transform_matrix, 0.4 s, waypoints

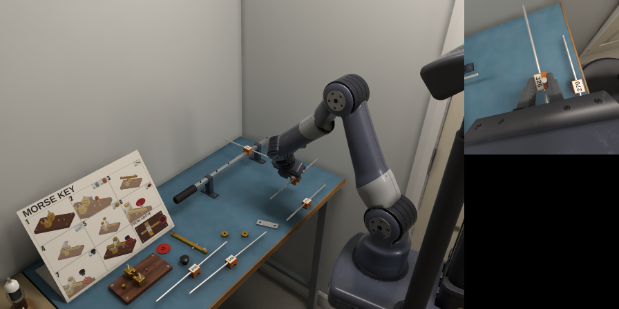R 438 -220 94, -8 -55 -83, -99 15 -1, 23. Base. Camera -30 969 994, 45 -72 -54, -85 -52 -2
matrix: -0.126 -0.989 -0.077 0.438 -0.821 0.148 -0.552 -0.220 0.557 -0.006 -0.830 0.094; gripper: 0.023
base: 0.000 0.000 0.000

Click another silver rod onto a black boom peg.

matrix: 0.253 -0.952 0.171 0.524 -0.791 -0.305 -0.530 -0.192 0.557 -0.001 -0.830 0.150; gripper: 0.001
